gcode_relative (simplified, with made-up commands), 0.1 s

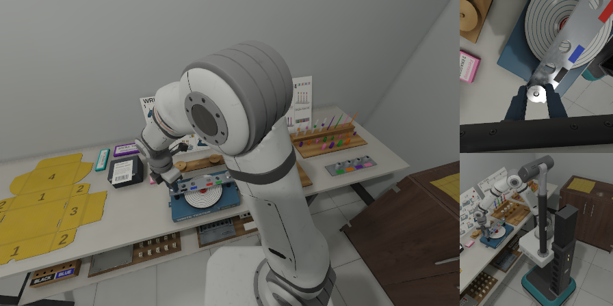R 357 362 978, 0 0 -100, -62 -79 0, 27. Base. Camera 3 150 1544, 68 0 -74, 0 -100 0

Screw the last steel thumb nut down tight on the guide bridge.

G91 G1 X0.0 Y0.0 Z0.0 A0.0 B0.0 C-12.4 S17.1
